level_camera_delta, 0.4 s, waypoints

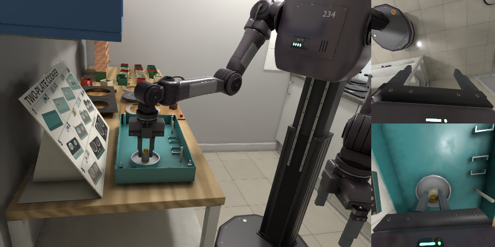R -92 452 767, 0 100 0, 99 0 16, 24. L 362 391 447, 0 100 0, -5 0 -100, 110. Base. Camera 496, 4 40 92, 100 -10 0

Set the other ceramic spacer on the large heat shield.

R500500500500500500513 L500500500500500500500 B500500500
